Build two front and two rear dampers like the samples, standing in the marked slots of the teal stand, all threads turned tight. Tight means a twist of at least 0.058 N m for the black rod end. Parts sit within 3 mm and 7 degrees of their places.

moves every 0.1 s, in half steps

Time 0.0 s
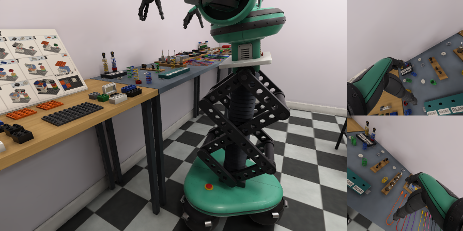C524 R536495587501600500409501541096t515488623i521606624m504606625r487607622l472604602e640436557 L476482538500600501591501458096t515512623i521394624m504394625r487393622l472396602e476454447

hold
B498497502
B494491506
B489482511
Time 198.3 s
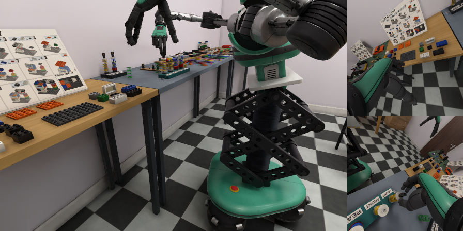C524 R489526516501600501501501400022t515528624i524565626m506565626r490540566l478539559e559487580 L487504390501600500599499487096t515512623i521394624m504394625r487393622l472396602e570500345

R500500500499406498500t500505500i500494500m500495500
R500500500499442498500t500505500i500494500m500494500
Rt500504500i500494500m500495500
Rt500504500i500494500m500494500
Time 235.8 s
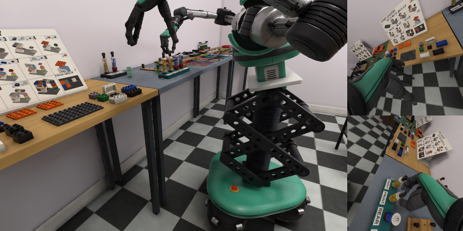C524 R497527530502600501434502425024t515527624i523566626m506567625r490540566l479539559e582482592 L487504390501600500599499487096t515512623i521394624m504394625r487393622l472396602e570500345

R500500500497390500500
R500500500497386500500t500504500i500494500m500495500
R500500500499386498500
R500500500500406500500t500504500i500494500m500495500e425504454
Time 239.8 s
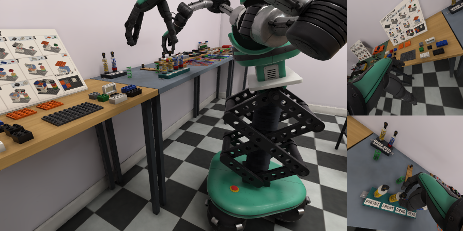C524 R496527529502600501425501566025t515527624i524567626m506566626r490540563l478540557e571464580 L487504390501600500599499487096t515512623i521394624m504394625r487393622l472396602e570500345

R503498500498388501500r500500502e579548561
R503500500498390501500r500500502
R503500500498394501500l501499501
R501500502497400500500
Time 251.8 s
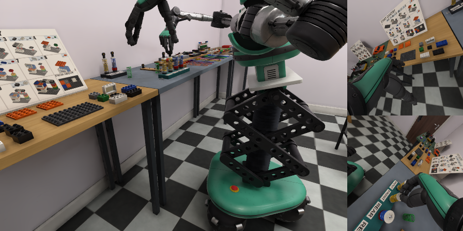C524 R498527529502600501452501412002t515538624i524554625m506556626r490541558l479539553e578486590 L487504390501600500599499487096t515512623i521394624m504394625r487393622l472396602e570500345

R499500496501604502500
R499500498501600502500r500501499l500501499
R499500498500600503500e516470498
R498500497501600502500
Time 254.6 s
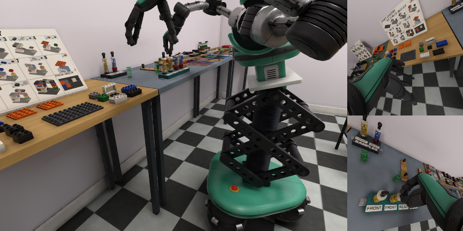C524 R496527529501600499442501582006t512536625i523554625m507559627r490543556l478542550e562466575 L487504390501600500599499487096t515512623i521394624m504394625r487393622l472396602e570500345

R500500500500474500500t500498500i500502500m500502500
R500500500500476500500t501498500i500503500m500502500
R500500500500482500500t501495500i500507500m500505500r500499501l500499501
R503498500500490500500t502491500i500512500m499509499r500499502l501497503
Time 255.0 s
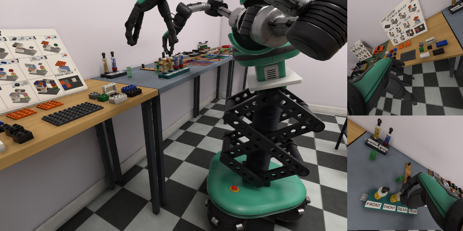C524 R496527529502600500431501572014t513532625i523559625m507563626r490542556l478541551e565468578 L487504390501600500599499487096t515512623i521394624m504394625r487393622l472396602e570500345

Rm499507499r500498506l500499504
R500498500m499503499r500499504l501499503
Rt501498500r500499507l501500506
Rl501499504
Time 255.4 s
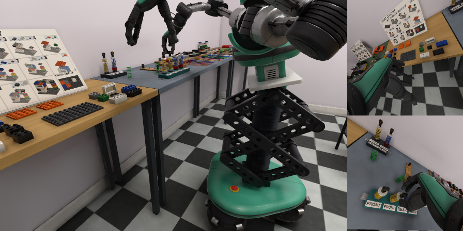C524 R496527529502600499430501572027t515526624i523567625m506568625r490541563l479539557e566468578 L487504390501600500599499487096t515512623i521394624m504394625r487393622l472396602e570500345

Rl500500504
R501490502500502500500
R500474503500506500500r500500501
R493454510500510500500t500506500i500496500m500495500e505480494
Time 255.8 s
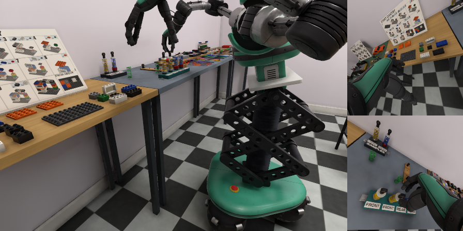C524 R496524529501600499432501574027t515526625i523567625m506568625r490541566l478539559e566467578 L487504390501600500599499487096t515512623i521394624m504394625r487393622l472396602e570500345

R487438522500516500500e510474493
R477436545500520500500i500496500m500495500e510482497
R464450568500522500500t500504499m500498499e507492500
R454474585500524500500t501509497i500495499m500496498r500500498l501500498
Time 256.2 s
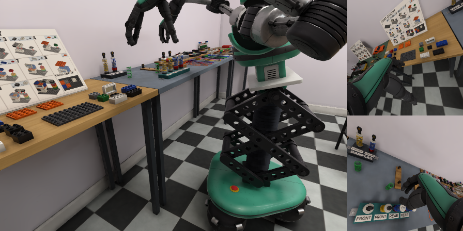C524 R490512540501600499444502583015t515533624i523563625m506562625r490541566l478539559e568463577 L487504390501600500599499487096t515512623i521394624m504394625r487393622l472396602e570500345

R451506595503524500500t500501500i500499500m500499500r500499500l501500500
R453534593503526500500t500504499i500498500m500498500r500500499l501500499
R455556587501526502500t501507498i499497499m500496499r500500497l500500498 L500500500
R461574575501526502500t500497501i500501501m500501501r500500501l500500501e480528500
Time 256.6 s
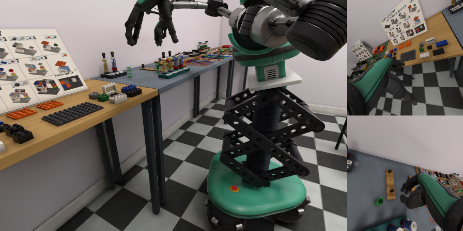C524 R480520559502600499460501592004t516540622i523559624m506558624r490540564l479539557e566468578 L487504390501600500599500487096t515512623i521394624m504394625r487393622l472396602e570500345

R467590563501526502500i500502501
R477594545503524500500r500500502l500500502
R486592528503520500500
R492574513501516502500
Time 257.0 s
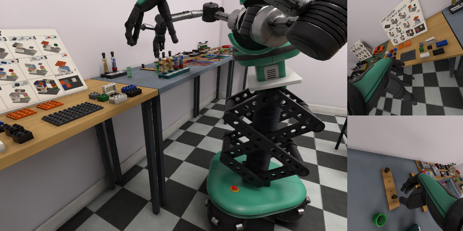C524 R476537568502600500474500597014t515533624i523562626m506562626r490540566l479539560e560475577 L487504390501600500599499487096t515512623i521394624m504394625r487393622l472396602e570500345

R496552505501512502500e484516492
R500530500500508500500
R502512499
hold
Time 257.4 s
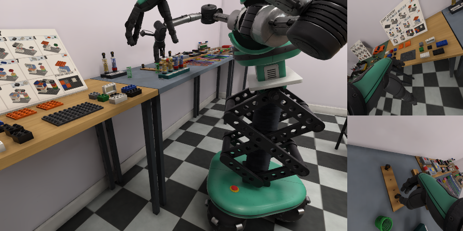C524 R476545568502600500480500598014t515532624i523562626m506562626r490540566l478539560e558478576 L487504390501600500599499487096t515512623i521394624m504394625r487393622l472396602e570499345

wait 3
R500498500
hold
hold
R500512500
R498526501501500502500
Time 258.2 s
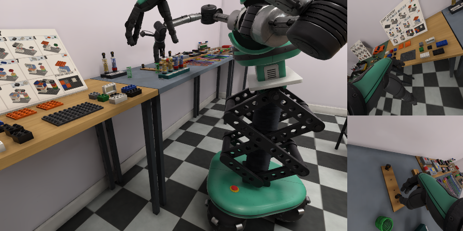C524 R476546568502600500480500598014t515532624i523562626m506562626r490540566l478539560e558478576 L487504390501600500599499487096t515512623i521394624m504394625r487393622l472396602e570499345

R498532501
R500530500t500503500i500496500m500497500
R502522499t500505500i500494500m500495500
R502512499t500505500i500493500m500494500
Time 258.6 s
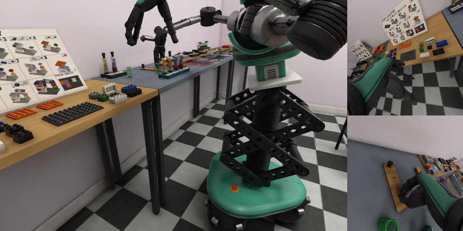C524 R476552568501600501480500598007t515536625i523558626m506558626r490540566l478539560e557481576 L487504390501600500599499487096t515512623i521394624m504394625r487393622l472396602e570499345

Rt500505500i500493500m500494500
Rt500501499i500497499m500499499
Rt500506498i500497498m500498498
Rt501511496i499496497m500497497r500500497l501500497
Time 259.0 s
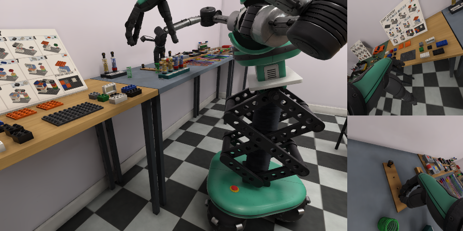C524 R476552568501600501480500598005t515536624i524555626m506556625r490540566l478539559e557481576 L487504390501600500599499487096t515512623i521394624m504394625r487393622l472396602e570499345

Ri499496498m500496498
Rr500500497
Rt501508498r500500497l501500497
hold
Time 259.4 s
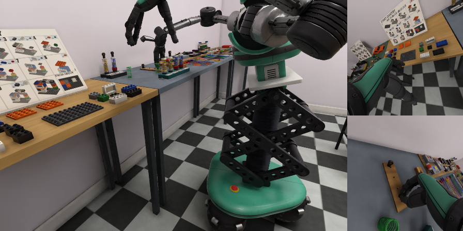C524 R476552568501600501480500598004t515537624i524555625m506557625r490540562l479539555e557481576 L487504390501600500599499487096t515512623i521394624m504394625r487393622l472396602e570499345

R500498500
R500490500r500500497l500500498
R500476500
R500460500500492500500
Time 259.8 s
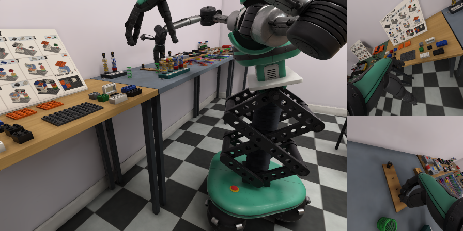C524 R476550568501600501480500598004t515537624i524555625m506557625r490540559l479539553e557481577 L487504390501600500599499487096t515512623i521394624m504394625r487393622l472396602e570499345

R503444498500484500500r500501498l500501498e519472508
R508426497500474500500e532464516
R513416490500468500500e540468520
R520410483498466501500t502509497r499501499l500501499e546466521
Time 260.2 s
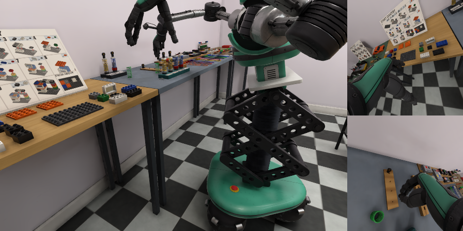C524 R477536567501600501464500593004t515537624i524555625m506557625r490541557l479540552e563475580 L487504390501600500599499487096t515512623i521394624m504394625r487393622l472396602e570500345

R529414475499464498500
R539424468499464498500
R548436461500464500500r500502499l500501500
R556448455500464500500
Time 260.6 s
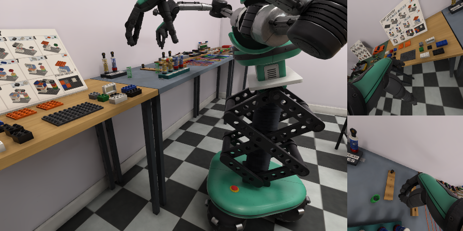C524 R486518560500600501438500579004t516537624i524556625m506557625r490542556l478542551e574470584 L487504390501600500599499487096t515512623i521394624m504394625r487393622l472396602e570499345

R563462447499464498500
R568484444499464498500e549498518
R569504442500466500500
R560522450499468498500
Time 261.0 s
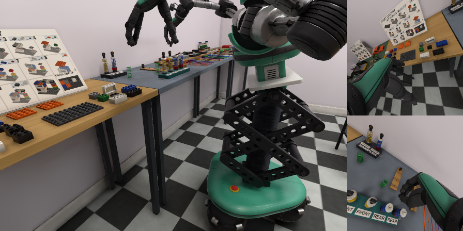C524 R500516548500600501420500560004t516537624i524556625m506557625r490543556l478542551e584470588 L487504390501600500599499487096t515512623i521394624m504394625r487393622l472396602e570500345

R545534461499472498500
R527538477499478498500
R513532488499478498500
R505518496499452498500
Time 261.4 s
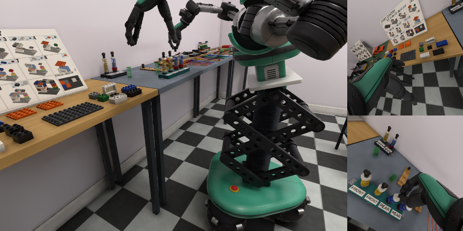C524 R505523543501600501410501544004t516537624i524556625m506557625r490543556l478542551e589474591 L487504390501600500599499487096t515512623i521394624m504394625r487393622l472396602e570500345

R502506499499420498500e557538522
R501500502500402500500
R501498502498398501500
R500498500497396500500e523522507
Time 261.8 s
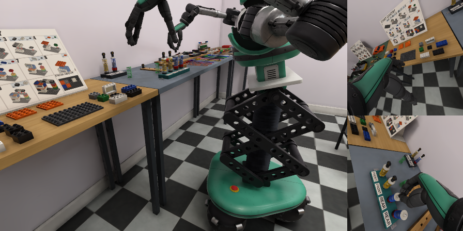C524 R506523543501600501401502485004t516537624i524556625m506557625r490543556l478542551e599482595 L487504390501600500599499487096t515512623i521394624m504394625r487393622l472396602e570500345

R498498501497396500500
R498498501498398501500
R500500500498398501500
R500500500497398500500
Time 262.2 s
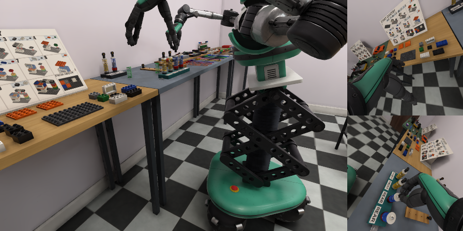C524 R506523543501600501444501417004t516537624i524556625m506557625r490543556l478542551e595484595 L487504390501600500599499487096t515512623i521394624m504394625r487393622l472396602e570499345

R500500500497404500500e435496487
R500500500498438501500
R500498500500474500500
hold
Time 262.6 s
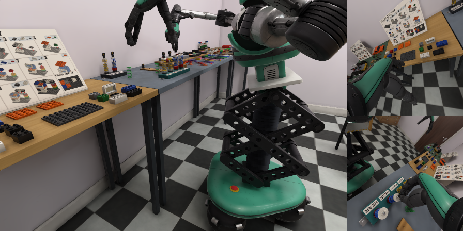C524 R505523543501600500479500402004t516537624i524556625m506557625r490543556l478542551e586484593 L487504390501600500599499487096t515512623i521394624m504394625r487393622l472396602e570500345

hold
hold
hold
R498500501
R498500501
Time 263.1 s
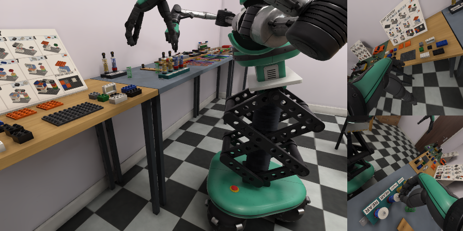C524 R505523543501600500478500402004t516537624i524556625m506557625r490543556l478542551e585483593 L487504390501600500599499487096t515512623i521394624m504394625r487393622l472396602e570500345

hold
R500500500
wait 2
R503502500
R503504500500500503500
R501506502
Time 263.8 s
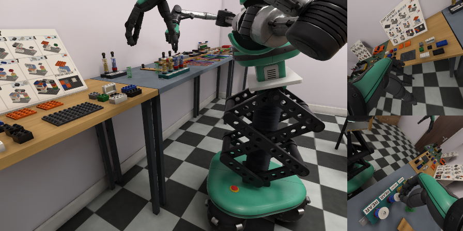C524 R505524543500600500478500402004t516537624i524556625m506557625r490543556l478542551e586484593 L487504390501600500599499487096t515512623i521394624m504394625r487393622l472396602e570500345

R500508500
R502508499
R502506499
hold
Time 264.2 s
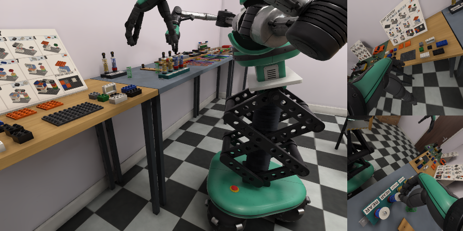C524 R506525543500600500478500402004t516537624i524556625m506557625r490543556l478542551e586484593 L487504390501600500599499487096t515512623i521394624m504394625r487393622l472396602e570500345

hold
R500500500
hold
Rt502510496i499494498
R500502500t502511496m499495498
R500504500500508500500
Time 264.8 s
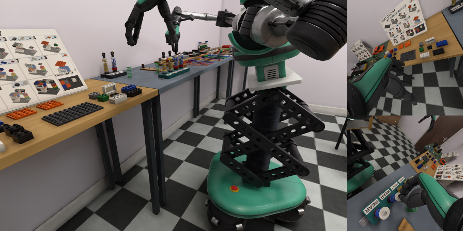C524 R505526543500600500478500402004t516537624i524556625m506556625r490543556l478542551e586485593 L487504390501600500599499487096t515512623i521394624m504394625r487393622l472396602e570500345

R500504500500544500500
R501502502500584500500m500495498e561498514
R501500502500602500500
R500500500500606500500
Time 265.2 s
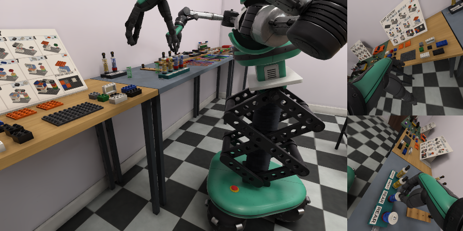C524 R505526543501600500428501431004t516537624i524555625m506556625r490543556l478542551e596484595 L487504390500600500599500487096t515512623i521394624m504394625r487393622l472396602e570499345

R499502498500604500500
R499500498498600501500
R500500500498582501500e499484496
R500500500500556500500
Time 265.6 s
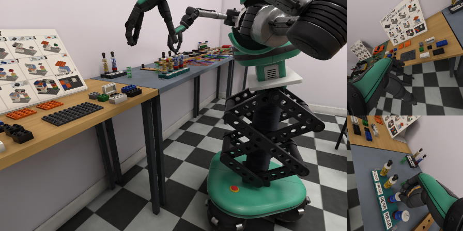C524 R505526543500600499401500487004t516537624i524555625m506556625r490543556l478542551e600483595 L487504390501600500599499487096t515512623i521394624m504394625r487393622l472396602e570500345

R500500500500540500500
R500500500500536500500
R500500500500536500500
R500500500500534500500
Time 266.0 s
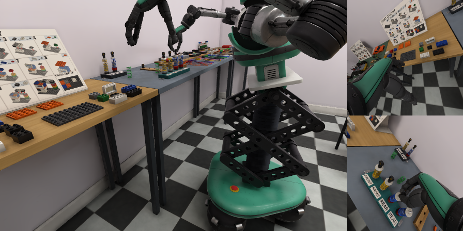C524 R505526543500600499401500514004t516537624i524555625m506556625r490543556l478542551e597481594 L487504390501600500599499487096t515512623i521394624m504394625r487393622l472396602e570500345

R500500500502550499500e466472488
R500502500500580497500
R499502498499602498500
R497502500500608500500e405448451
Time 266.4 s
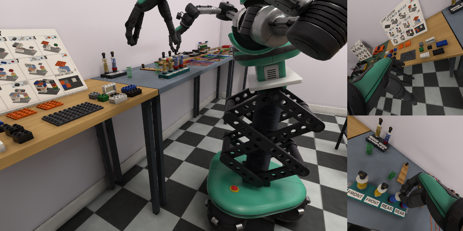C524 R505526543500600499425501566004t516537624i524555625m506556625r490543556l478542551e586474590 L487504390501600500599500487096t515512623i521394624m504394625r487393622l472396602e570500345

R498500501502610499500t501506498i499497499m500498499
R500500500502610499500t500501500i500501500m500500501e411460439
R502502499500586500500t500499500m500501500e437466447
R499500498502544499500t500499500i500502500m500502500
